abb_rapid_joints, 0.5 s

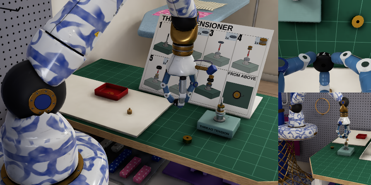R joints 31 38 27 99 -22 48 -145, 535 -92 91, 1 -1 -100, -88 48 -1, 29, tips 0 -24 146, 18 10 147, -20 11 147. Torso joints 445. Base. Camera -349 -438 551, 80 43 -42, 49 -87 2
MoveAbsJ [30.8,38.0,26.9,98.7,-22.3,48.2,-145.3], vmax, fine, tool0;
g_MoveTo 28.9;
Set_thumb [0.0,-24.0,146.4];
Set_index [17.8,10.4,146.8];
Set_middle [-19.8,11.2,146.8];
Set_torso [444.6];
Set_base [0.0,0.0,0.0];

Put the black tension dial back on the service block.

MoveAbsJ [35.2,43.4,27.3,78.7,-20.9,62.8,-155.3], vmax, fine, tool0;
g_MoveTo 14.3;
Set_thumb [0.0,-20.2,145.0];
Set_index [13.8,6.4,144.8];
Set_middle [-14.6,8.9,144.7];
Set_base [0.1,0.1,0.0];
